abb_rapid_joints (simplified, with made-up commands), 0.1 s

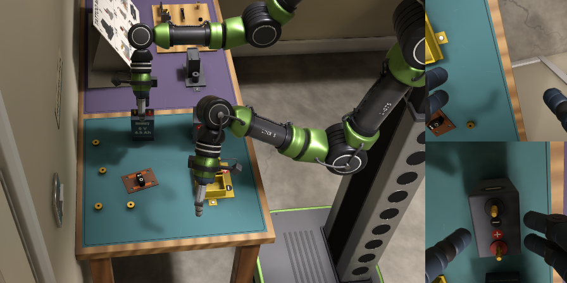R joints 0 29 63 40 -89 94, 644 -154 115, 0 0 -100, -7 -100 0, 47, tips 0 -31 144, 12 33 146, -12 33 146. L joints -8 7 108 -40 -102 -114, 512 230 193, 0 0 -100, 32 95 0, 88, tips 0 53 145, 12 -52 147, -12 -52 147. Torso joints 785. Base. Camera 677 1080 1365, -14 -65 -75, -99 14 6
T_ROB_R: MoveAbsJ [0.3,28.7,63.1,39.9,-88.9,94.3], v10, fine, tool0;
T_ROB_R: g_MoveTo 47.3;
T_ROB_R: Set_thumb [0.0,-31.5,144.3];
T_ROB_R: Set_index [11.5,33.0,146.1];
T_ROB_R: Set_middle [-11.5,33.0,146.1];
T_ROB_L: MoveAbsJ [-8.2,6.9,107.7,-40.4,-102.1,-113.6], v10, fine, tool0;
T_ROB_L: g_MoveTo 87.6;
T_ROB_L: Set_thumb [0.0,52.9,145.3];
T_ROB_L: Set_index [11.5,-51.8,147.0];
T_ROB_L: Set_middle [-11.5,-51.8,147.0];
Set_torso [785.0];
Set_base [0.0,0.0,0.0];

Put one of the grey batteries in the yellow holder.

T_ROB_R: MoveAbsJ [0.4,29.3,57.5,40.1,-84.9,90.8], v300, fine, tool0;
T_ROB_R: g_MoveTo 56.8;
T_ROB_R: Set_thumb [0.0,-37.4,145.8];
T_ROB_R: Set_index [11.5,36.6,146.4];
T_ROB_R: Set_middle [-11.5,36.6,146.4];
T_ROB_L: g_MoveTo 88.2;
T_ROB_L: Set_thumb [0.0,53.5,146.1];
T_ROB_L: Set_index [11.5,-52.2,147.0];
T_ROB_L: Set_middle [-11.5,-52.2,147.0];
Set_base [0.1,0.0,0.0];
